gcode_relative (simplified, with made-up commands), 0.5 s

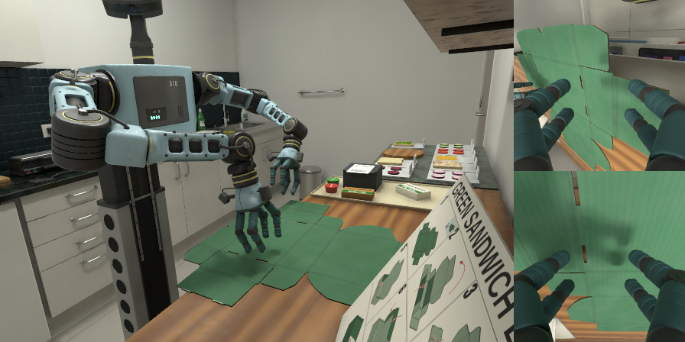R 501 -102 906, 26 0 -96, 0 100 0, 61, tips 19 -38 131, 19 39 131, -19 38 131, -19 -38 131. L 393 214 928, 7 -64 -76, 9 77 -64, 60, tips 19 38 131, 19 -38 131, -19 -38 131, -19 38 131. Base. Camera 860 -671 1247, -52 81 -25, 85 53 -6

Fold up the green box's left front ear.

T1 G91 G1 X-18.3 Y41.0 Z-22.2 A0.0 B0.0 C0.0 S60.6
T2 G91 G1 X-28.4 Y-48.9 Z-35.5 A-12.4 B2.0 C-2.3 S59.6
